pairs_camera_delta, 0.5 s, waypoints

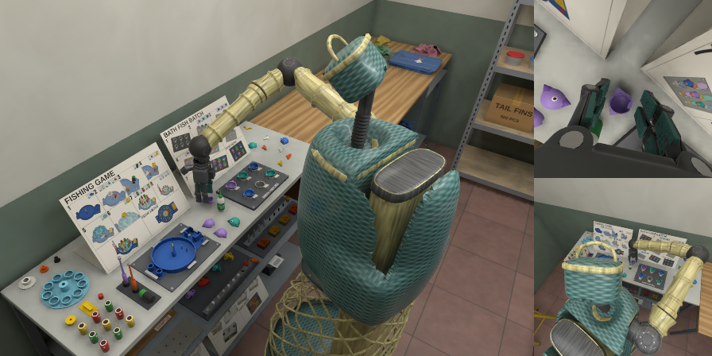R -258 66 1687, -2 79 61, 15 -60 78, 53. Camera 1137, 3 -79 -61

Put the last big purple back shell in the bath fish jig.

position x=-1 y=+13 z=+11 rotation rx=+0.0 ry=+0.0 rz=+0.1
